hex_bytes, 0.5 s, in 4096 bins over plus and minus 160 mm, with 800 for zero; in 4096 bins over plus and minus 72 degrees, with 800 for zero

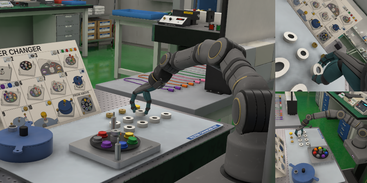R 31 496 1597, 0 100 0, -86 0 51, 32, tips 13 17 105, 20 61 105, 6 61 106. Base. Camera 537, 1 26 97, 100 -4 0

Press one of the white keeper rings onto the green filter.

BA56325B280280A943C9C800800800800800800800800800800800800
